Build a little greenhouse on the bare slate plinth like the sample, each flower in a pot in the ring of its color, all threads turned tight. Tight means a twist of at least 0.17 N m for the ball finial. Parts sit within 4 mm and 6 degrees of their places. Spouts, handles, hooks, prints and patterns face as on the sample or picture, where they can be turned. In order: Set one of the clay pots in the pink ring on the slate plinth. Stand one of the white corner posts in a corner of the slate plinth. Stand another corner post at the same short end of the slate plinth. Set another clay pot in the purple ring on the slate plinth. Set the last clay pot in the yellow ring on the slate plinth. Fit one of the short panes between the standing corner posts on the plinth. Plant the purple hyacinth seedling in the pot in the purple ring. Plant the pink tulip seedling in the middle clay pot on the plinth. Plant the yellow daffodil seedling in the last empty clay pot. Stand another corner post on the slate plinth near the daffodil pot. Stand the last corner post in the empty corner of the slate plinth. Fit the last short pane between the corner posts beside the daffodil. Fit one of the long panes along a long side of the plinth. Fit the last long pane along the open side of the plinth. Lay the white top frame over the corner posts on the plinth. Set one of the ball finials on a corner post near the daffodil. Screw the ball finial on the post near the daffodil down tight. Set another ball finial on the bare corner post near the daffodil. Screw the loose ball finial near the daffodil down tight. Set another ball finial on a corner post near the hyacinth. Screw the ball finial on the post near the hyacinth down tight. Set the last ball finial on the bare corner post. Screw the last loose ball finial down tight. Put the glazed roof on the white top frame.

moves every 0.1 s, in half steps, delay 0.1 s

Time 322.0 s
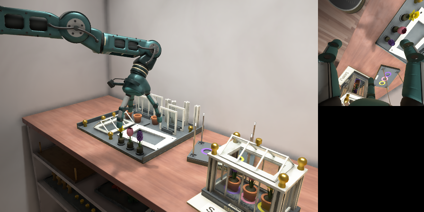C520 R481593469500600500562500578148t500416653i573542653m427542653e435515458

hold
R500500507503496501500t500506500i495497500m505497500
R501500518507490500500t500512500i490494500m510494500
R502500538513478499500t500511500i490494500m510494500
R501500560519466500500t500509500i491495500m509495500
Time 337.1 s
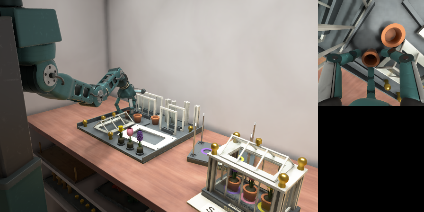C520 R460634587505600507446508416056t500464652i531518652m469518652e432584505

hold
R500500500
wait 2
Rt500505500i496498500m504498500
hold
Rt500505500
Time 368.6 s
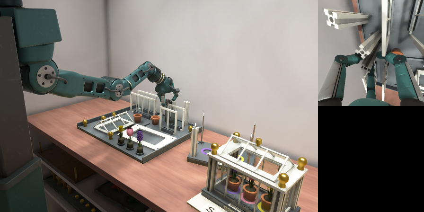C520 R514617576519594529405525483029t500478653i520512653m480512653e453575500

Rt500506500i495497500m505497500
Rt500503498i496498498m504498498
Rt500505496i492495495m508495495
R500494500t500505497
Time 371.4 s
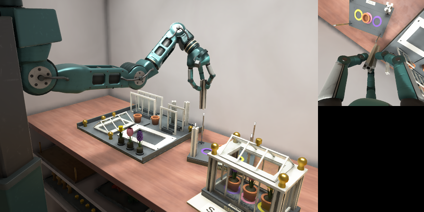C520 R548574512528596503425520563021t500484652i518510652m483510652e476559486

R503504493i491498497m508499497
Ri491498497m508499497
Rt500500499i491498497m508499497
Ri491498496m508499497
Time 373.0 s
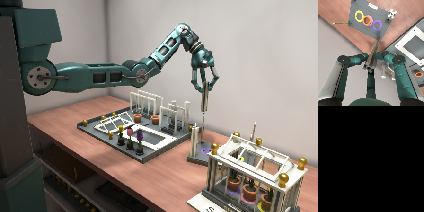C520 R550576511521598500416518551020t500484651i518510652m483510652e478556484

hold
R500502500
hold
hold
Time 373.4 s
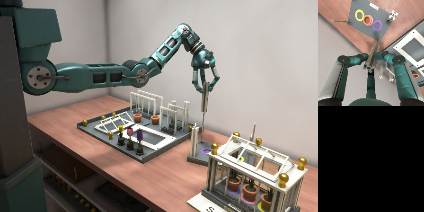C520 R550576511520598500414518548020t500484651i518510652m483510652e479556484

hold
Ri492496497
Rt500501500i492496497m507497497
Ri492496497m507497497
Ri492496497m507497497
R500500500498498501500i492496497m507497497
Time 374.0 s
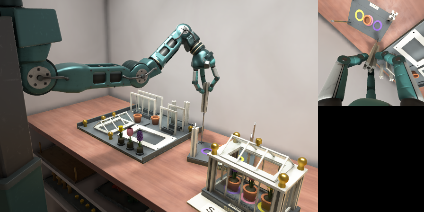C520 R550576511520598500414518548021t500484651i518510652m483510652e479556484

R500500500498494501500i492496497m507497497
R500500500500492500500i492496496m507497497
R500504500i492496496m507497497
R500506500i492496496m507497497
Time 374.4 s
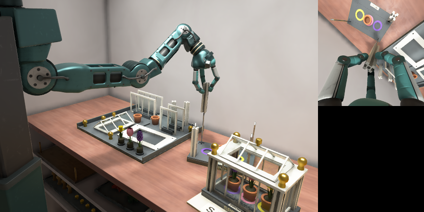C520 R550577511520598500412518545021t500484651i518510652m483510652e479557483

R500508500i492497497m507497497
R500510500i492497497m507497497
R499512498i492497497m507497497
R500512500i492497497m507498497
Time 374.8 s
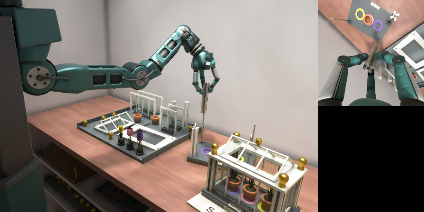C520 R550578511520598501412518544020t500484651i518510652m484509652e479558483

Ri492497497m507498497
Ri492497497m507498497
Ri492497497m507497497
Ri492497497m507497497
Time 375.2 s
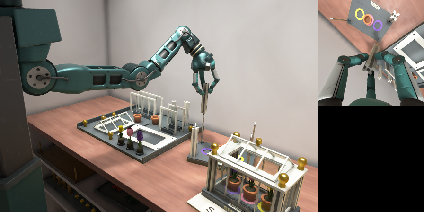C520 R550578511520598501412518544020t500484651i517510652m483510652e479559483

Ri492497497m507497497
Ri492497497m507498497
Ri492498497m507498497
Ri492498497m507498497
R500504500i492498497m507498497
R500500500i492498497m507498497
R500496500i492498497m507497497
R500494500i492498497m507497497
R500494500i492498497m507497497
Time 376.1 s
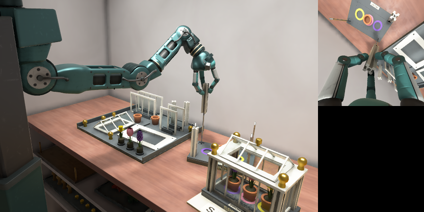C520 R550578511520598500412518544020t500484651i517510652m483510651e479558483

Ri492498497m507497497
R500498500i492498497m507497497
Ri492498497m507497497
Ri492498497m507497497
Ri492498497m507497497
Ri492498497m507497497
Ri492498497m507497497
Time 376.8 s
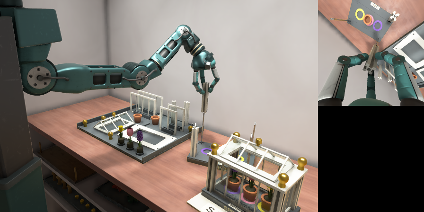C520 R550577511520598500412518544020t500484651i517510652m483510651e479558483

Ri492498497m507497497
R499500498i492498497m507498497
R498500497i492498497m507498497
R498502497500502500500i492498497m507498498
R499504498i492498497m507498498
R500506500i492499497m507498498
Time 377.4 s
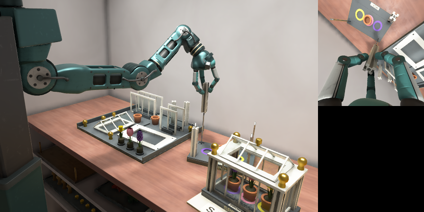C520 R550577510520598500412518545020t500484651i517510652m483510651e479558483

R500510500i492499497m508497497
R500510500i492499497m508497497
R500508500i492499497m508497497
R500504500i491499497m507498497
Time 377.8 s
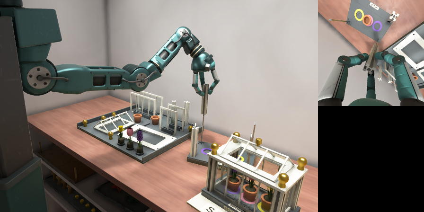C520 R550579510520598500413518545020t500484651i517510652m483510652e479560483

Ri491499497m507498497
Rt499500500i491499497m507498497
Ri491499497m507498497
Ri491499497m507498497
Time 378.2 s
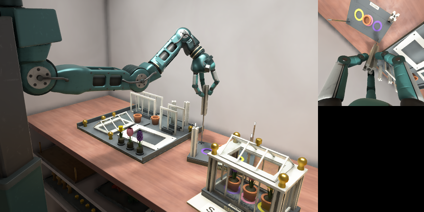C520 R550580510520598500413518545020t500484651i517510652m483510652e479560483

Rt500502499
hold
hold
R501512502498498501500
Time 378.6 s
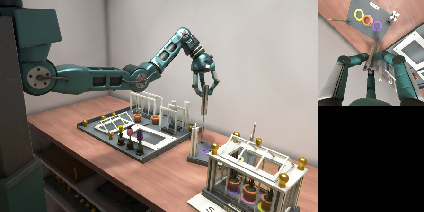C520 R550580510520598500413518545020t500485651i518510652m483510652e479560483

R501528502497498502500
R501552502
R501570502
R501584502
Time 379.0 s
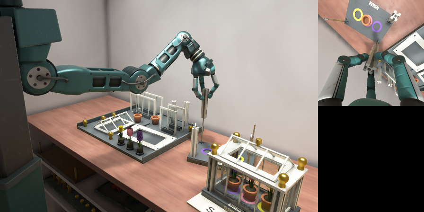C520 R550586511519598499412517544020t500485651i518510652m483510652e478563483

R500588500
R499586498
R499580498
R500568500
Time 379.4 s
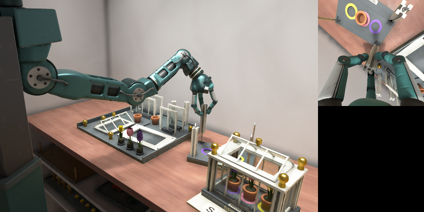C520 R550604511519598499412517544020t500485651i518510652m483510652e476574481

R500552500
R498534501
R498518501
R500508500
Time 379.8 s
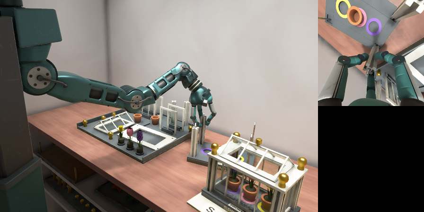C520 R550615511519598499412517544020t500485651i518510652m483510652e474579480

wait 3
Ri493497497
hold
hold
Rt500501500i496498499m503498499
Rt500501500i500500501m501500500
Rt500499500i501500500m499500500
Rt500498500i501501500m499501500
Rt500497500i502501499m498501500
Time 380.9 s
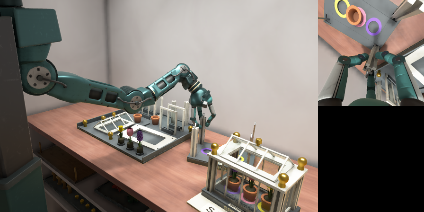C520 R550616511519598499412517544022t500484651i519511653m482510652e474580479

Rt500496500i503501500m498501500
Rt500490501i507504500m493504500
Rt500491501i505503500m494503500
R500500500t500493501i503502500
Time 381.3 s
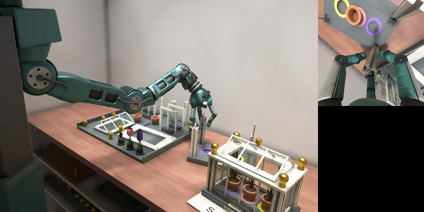C520 R550616511519598499412517544034t500477652i523513652m478513652e474580479

Rt500497500
Rt500498500
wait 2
R498488501500498500500t500497500i503502500m497502500
R496472505t500492500i507504500m494504500
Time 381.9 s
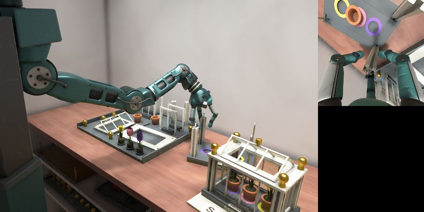C520 R550616511519598499412517544041t500471652i525514652m475514652e474580479

R494446509500496500500t500493500
R487430513498494501500
R474428527499488503500
R460440543499480503500
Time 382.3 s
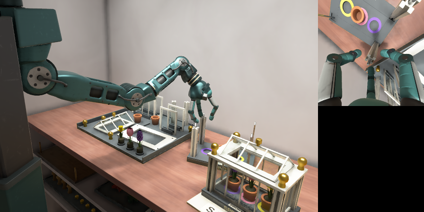C520 R549606512519598499411518541055t500464652i531518652m469518652e474576481

R446464561500472504500
R434490573500466504500
R427506580499464505500
R425510581500462507500
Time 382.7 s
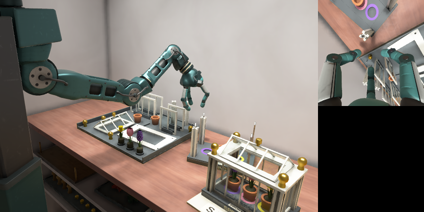C520 R538598524516599502404515524056t500464652i532518652m469518652e470575486

R428510581501462506500
R428510579501462506500
R428510579501464506500
R428510581500464507500
